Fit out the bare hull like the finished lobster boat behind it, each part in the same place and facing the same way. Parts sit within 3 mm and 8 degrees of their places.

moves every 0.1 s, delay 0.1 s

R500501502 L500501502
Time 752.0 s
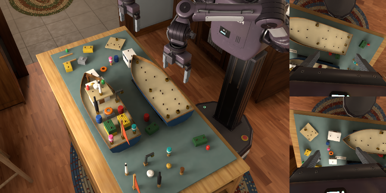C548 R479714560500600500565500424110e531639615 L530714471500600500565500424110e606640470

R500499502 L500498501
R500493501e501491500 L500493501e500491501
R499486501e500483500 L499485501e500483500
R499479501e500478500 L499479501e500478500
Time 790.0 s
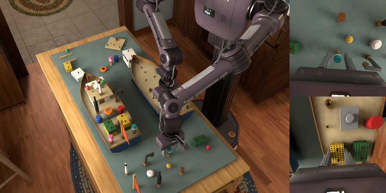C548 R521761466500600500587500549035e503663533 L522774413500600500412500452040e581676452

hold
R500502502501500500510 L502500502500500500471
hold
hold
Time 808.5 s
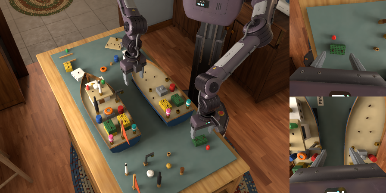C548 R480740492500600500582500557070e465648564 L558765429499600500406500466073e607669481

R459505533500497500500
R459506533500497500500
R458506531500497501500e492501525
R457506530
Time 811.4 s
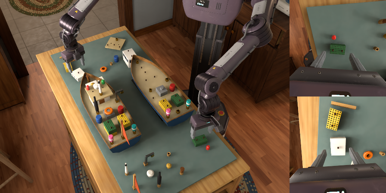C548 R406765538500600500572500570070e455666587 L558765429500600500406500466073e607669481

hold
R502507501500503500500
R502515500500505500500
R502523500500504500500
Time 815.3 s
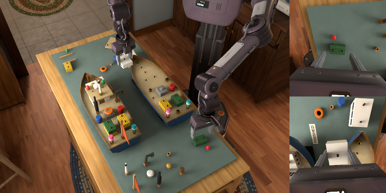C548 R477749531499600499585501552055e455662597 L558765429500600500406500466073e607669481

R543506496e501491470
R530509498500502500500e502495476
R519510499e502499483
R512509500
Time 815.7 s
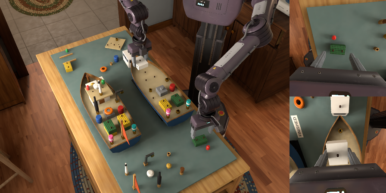C548 R493752529500600500587500549055e455660587 L558765429500600500406500466073e607669481

R507506501
R504503501
hold
hold
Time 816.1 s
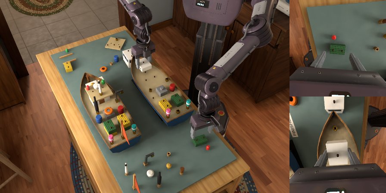C548 R496754529500600500587500549055e456661586 L558765429500600500406500466073e607669481

hold
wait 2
R500501500
hold
hold
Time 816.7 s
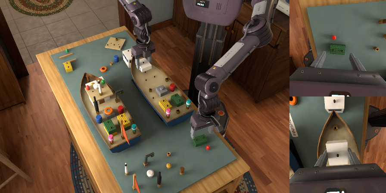C548 R495754529500600500587500549055e456661586 L558765429500600500406500466073e607669481

hold
R500506501
R500511502
R500511502
R501508501
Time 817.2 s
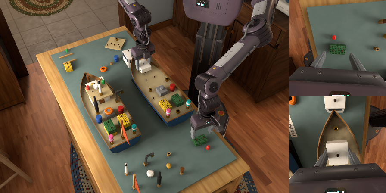C548 R495757530500600500587500549055e456662585 L558765429500600500406500466073e607669481

R501506501
R501505501
R501506501
R501507501
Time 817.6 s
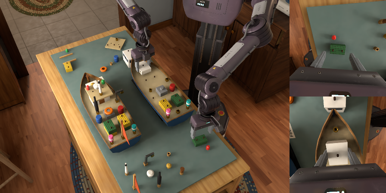C548 R495760529500600500587500549055e456663585 L558765429500600500406500466073e607669481

R501505501
hold
hold
R501501501500500500510
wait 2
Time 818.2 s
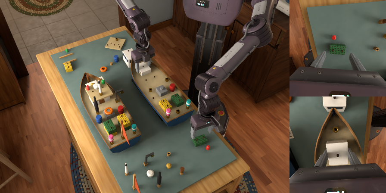C548 R495761529500600500587500549055e456663585 L558765429500600500406500466073e607669481

hold
hold
hold
R502497501
R502490501
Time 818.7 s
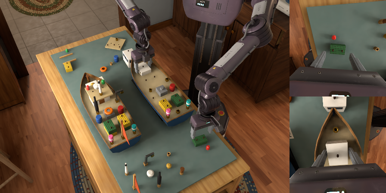C548 R495761530500600500587500549065e456663585 L558765429500600500406500466073e607669481

R500482501500500500485
R498476501
R494476502
R489483504
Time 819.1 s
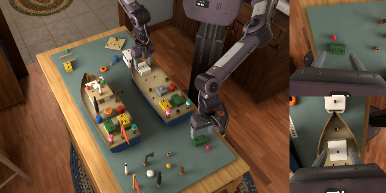C548 R494752530500600500587500549057e455661589 L558765429500600500406500466073e607669481

R477491506500501501500
R462499509500502501500e499500525
R453503512500502500500e500502529
R450505513
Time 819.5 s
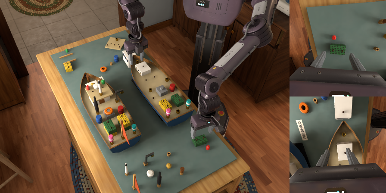C548 R481749533500600500588500547050e455661600 L558765429499600500406500466073e607669481

R449507513500501500500
R450509513500502501500
R450509512500502501500
R450509512
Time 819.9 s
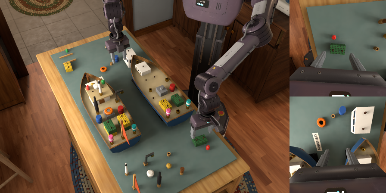C548 R458752538500600500589500545050e456664610 L558765430500600500406500466073e607669481

R450510512500502501500
R450510512
R450509512500502501500
R450509512e499498488
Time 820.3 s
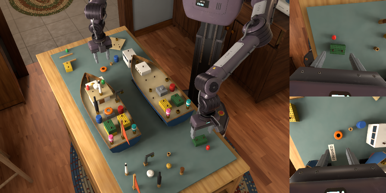C548 R435757543500600500590500543050e456665610 L558765429500600500406500466073e607669481

R450510512500501501500e497496483
R450509512500502501500e497497478
R451509513500502500500
R450509512
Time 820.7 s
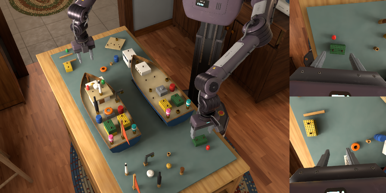C548 R413761549500600500591500541050e455665602 L558765429500600500406500466073e607669481

R454508511500502501500
R461508510
R472506508500501501500
R482503505
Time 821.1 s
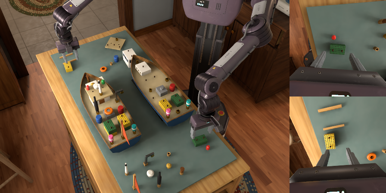C548 R393765553501600500592499539050e455669586 L558765429500600500406500466073e607669481

R490501504
R496500502
R500500502
hold
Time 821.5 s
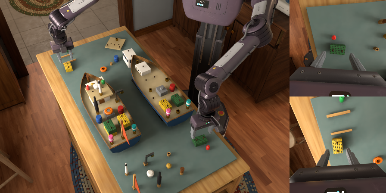C548 R389765554500600500592500539050e457672581 L558765429500600500406500466073e607669481

hold
hold
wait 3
R505499502
hold
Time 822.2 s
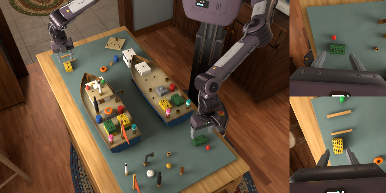C548 R389765554500600500592500539050e456672582 L558765429500600500406500466073e607669481

hold
R502500501
hold
R502503501
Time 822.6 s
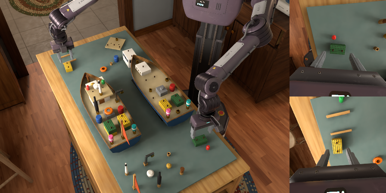C548 R389765554500600500592500539050e456672582 L558765429500600500406500466073e607669481

R502511501
R502519500
R502525500
R503526501
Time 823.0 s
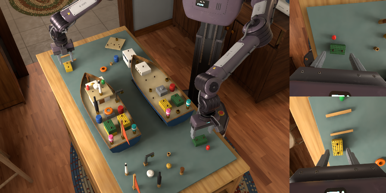C548 R389771554500600500592500539050e458678578 L558765429500600500406500466073e607669481

R503520501
R503512501
R503505501
hold
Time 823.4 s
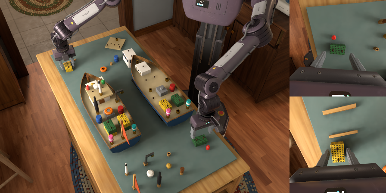C548 R389779554500600500592500539050e460683575 L558765429500600500406500466073e607669481

hold
R503499501500501500477
hold
hold
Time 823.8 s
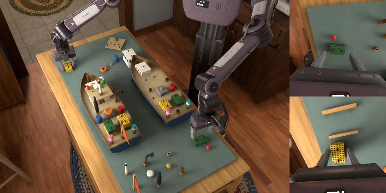C548 R389779554500600500593500538050e460684575 L558765429500600500406500466073e607669481

hold
hold
hold
R503497501
R504491501500500500490
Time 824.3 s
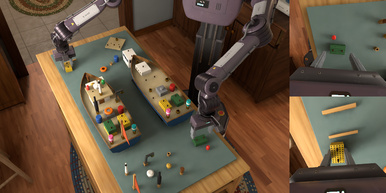C548 R389779554500600500593500538035e460683575 L558765429500600500406500466073e607669481

R505486501
R508483499
R516484495
R528485489500499500500
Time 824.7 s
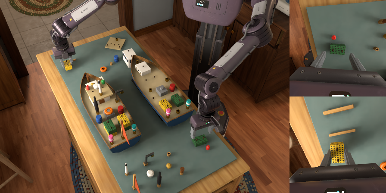C548 R390773553500600500593500538035e457675581 L558765429500600500406500466073e607669481

R539486482
R546487477500499500500
R550489474500498500500
R551490473
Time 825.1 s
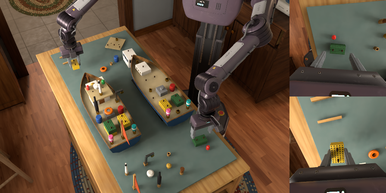C548 R407767544499600500592501539035e455669595 L558765430500600500406500466073e607669481

R550490474
R550490475500499499500
R550490475
R549490475500499499500
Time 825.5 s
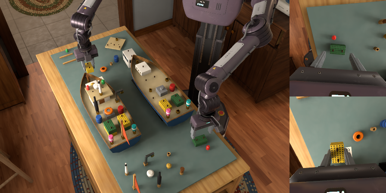C548 R428763533500600500591500541035e455668597 L558765429500600500406500466073e607669481

R549490475500498500500
R550490474
R550490475500499499500
R549490475500499499500e502491473
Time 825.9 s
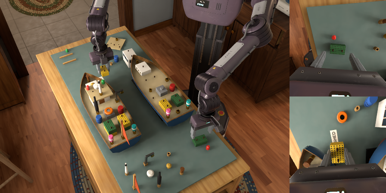C548 R449758521499600500591501542035e455668590 L558765429500600500406500466073e607669481

R549490475e505482468
R549490475500499500500e507480465
R549490475500498500500e509485464
R549490475e512486462
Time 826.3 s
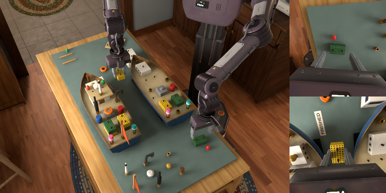C548 R470753510500600500590500544035e458660576 L558765429500600500406500466073e607669481

R549491475e515488461
R549491475499499500500e520485459
R550491475e523486459
R549491475500499500500e524492461
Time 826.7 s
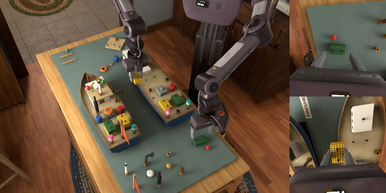C548 R492749498499600500589501545035e465654560 L558765429500600500406500466073e607669481

R549492475500498499500e529489461
R549494475e533489462
R549495474e535496463
R549498475500499500500e536502465
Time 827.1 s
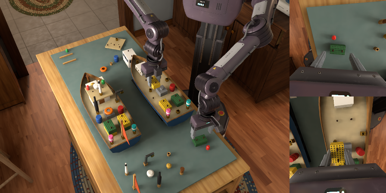C548 R513746487500600500588500547035e478651544 L558765429499600500406500466073e607669481

R546501477e536504469
R538504481499499500500e531506476
R529504486499499500500e526505482
R519504491
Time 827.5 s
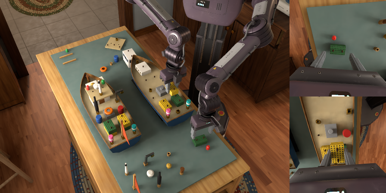C548 R532747477500600500588500548035e492653533 L559765429499600500406500466073e607669481

R511504495
R505503498
hold
R500501502
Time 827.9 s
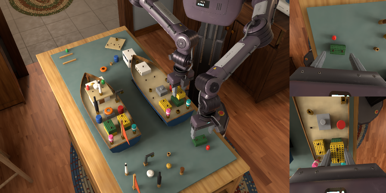C548 R536748474500600500588500548035e495654531 L558765429499600500406499466073e607669481

R500501502
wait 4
R499501501
R498501502
R498501502
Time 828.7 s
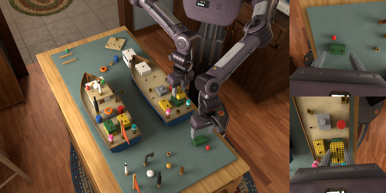C548 R535748474500600500588500548035e495654531 L558765429499600500406500466073e607669481

hold
hold
R500506501500499500500 L501509502500501499500
R500511501 L501518503
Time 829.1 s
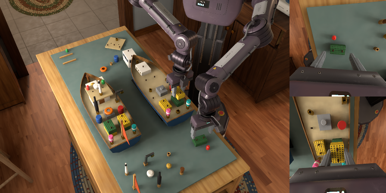C548 R535749474500600500587500549035e495654531 L559766429500600500406500466073e606670482

R500511501 L500525503
R500508500 L501526501
R500506501 L501522503499501500500
R500506502 L501514503
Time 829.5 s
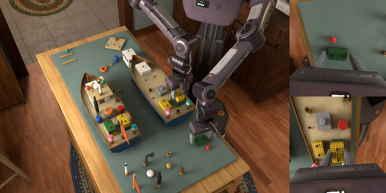C548 R535753474500600500587500549035e495656531 L558777429500600500406500467073e602678484

R500507502 L502507502
R500507501
R500504501
hold
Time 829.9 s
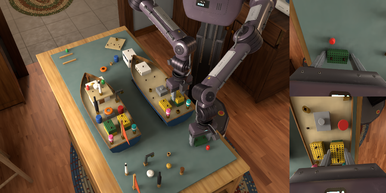C548 R535755474500600500587500549035e495658530 L558779429500600500405500467073e601679485

hold
R500502501500500500510 L501500503500500500476
hold
hold
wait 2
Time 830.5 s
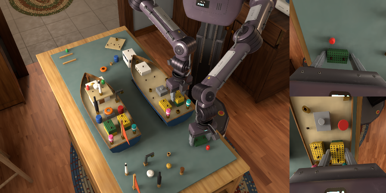C548 R535755474500600500587500549045e495658530 L558779429500600500405500467064e601679485

hold
hold
hold
R501497501 L502496503
R501491501 L502491503
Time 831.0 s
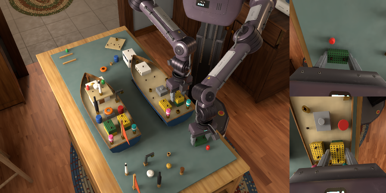C548 R535755474500600500587500549045e495658530 L558779429500600500405500467057e601679485

R500483502 L503485505
R498476503500499500500 L505479508500502500500
R495475504500498500500e497483505 L509475516501506500500
R490480506500498500500 L513472526501510500500
